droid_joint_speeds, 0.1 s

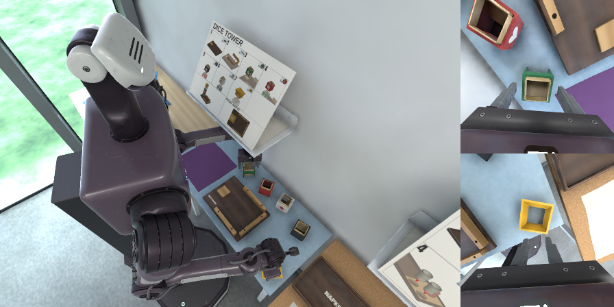R joints -24 -4 8 114 -13 -90 4, 327 -246 113, 0 0 -100, 0 -100 0, 32. L joints 4 8 2 81 -58 -81 -49, 440 225 64, 0 0 -100, -97 24 0, 82. Torso joints 922. Base. Camera 153 -397 1089, 17 57 -80, 95 -30 -1

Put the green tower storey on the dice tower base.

[-0.01, 0.00, 0.00, 0.01, 0.00, 0.00, 0.00, 0.71, 0.05, 0.23, -0.39, -0.27, 0.36, 0.39, -0.04, 0.26, 0.000, 0.000, 0.000, 0.00]
